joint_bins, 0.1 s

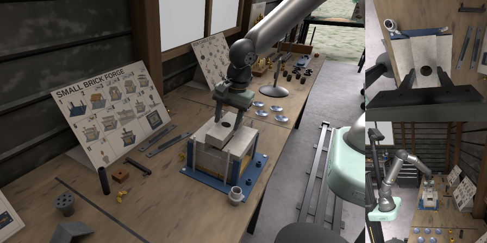R joints -4 23 32 112 -22 45 -40, 459 230 173, 11 0 -99, 99 -2 11, 56. Torso joints 516. Base. Camera 246 837 556, 45 -72 -52, -85 -53 0

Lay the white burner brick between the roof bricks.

128 128 128 129 128 127 128 107 128 128 128 128
